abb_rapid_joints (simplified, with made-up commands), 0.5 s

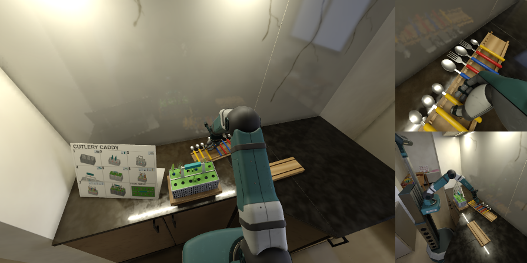R joints 0 51 90 26 77, 658 40 52, 4 59 -81, 31 -78 -55, 20, tips 15 29 125, 24 64 126, 7 64 126. Torso joints 694. Base. Camera 22 165 820, 72 -7 -69, -10 -100 0
MoveAbsJ [-0.4,51.1,89.9,26.2,77.5], v10, fine, tool0;
g_MoveTo 19.9;
Set_thumb [14.9,29.4,124.9];
Set_index [24.1,64.2,125.6];
Set_middle [6.5,64.4,125.6];
Set_torso [694.0];
Set_base [0.0,0.0,0.0];

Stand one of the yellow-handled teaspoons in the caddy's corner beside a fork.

MoveAbsJ [-0.5,49.3,89.5,28.6,73.5], v40, fine, tool0;
g_MoveTo 27.7;
Set_thumb [14.9,25.4,124.9];
Set_index [24.1,68.2,125.6];
Set_middle [6.5,68.4,125.6];
